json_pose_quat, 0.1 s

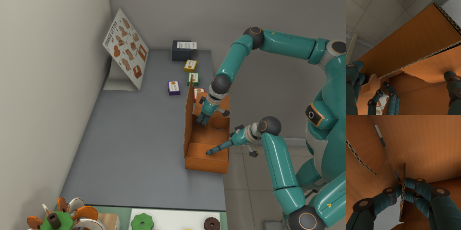R 559 -110 51, 24 -15 -96, 36 93 -6, 0, tips 0 -8 144, 12 7 147, -12 4 145. L 484 39 73, 54 -34 -77, 69 70 17, 126, tips 0 77 145, 12 -74 147, -12 -73 147. Base. Camera 639 808 920, 4 -74 -67, -100 -5 0
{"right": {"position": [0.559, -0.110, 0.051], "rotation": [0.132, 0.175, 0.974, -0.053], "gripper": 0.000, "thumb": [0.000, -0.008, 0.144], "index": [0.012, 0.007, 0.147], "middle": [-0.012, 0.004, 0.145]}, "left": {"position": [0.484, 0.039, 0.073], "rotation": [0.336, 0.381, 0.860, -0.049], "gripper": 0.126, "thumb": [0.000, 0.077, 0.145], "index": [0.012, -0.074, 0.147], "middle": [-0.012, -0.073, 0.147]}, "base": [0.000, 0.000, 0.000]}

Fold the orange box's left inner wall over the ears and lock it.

{"right": {"position": [0.558, -0.108, 0.048], "rotation": [0.125, 0.172, 0.976, -0.051], "thumb": [0.000, 0.021, 0.125], "index": [0.012, -0.021, 0.130], "middle": [-0.012, -0.012, 0.137]}, "left": {"position": [0.486, 0.037, 0.064], "rotation": [0.244, 0.375, 0.892, -0.064], "gripper": 0.117, "thumb": [0.000, 0.069, 0.148], "middle": [-0.012, -0.070, 0.148]}}
